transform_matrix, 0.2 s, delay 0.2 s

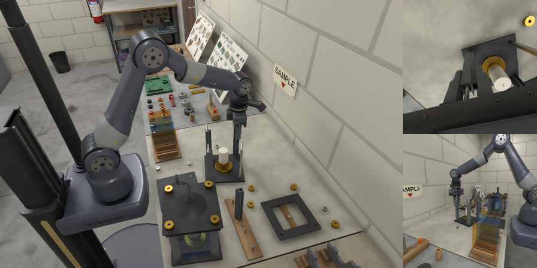R 561 72 992, 0 0 -100, -23 -97 0, 23. Base. Camera 257 -685 1652, 16 76 -63, 97 -24 -5
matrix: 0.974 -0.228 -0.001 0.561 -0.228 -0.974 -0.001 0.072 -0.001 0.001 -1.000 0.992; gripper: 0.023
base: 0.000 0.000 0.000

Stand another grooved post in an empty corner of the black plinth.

matrix: 0.974 -0.228 -0.002 0.561 -0.228 -0.974 -0.002 0.072 -0.002 0.002 -1.000 0.981; gripper: 0.000
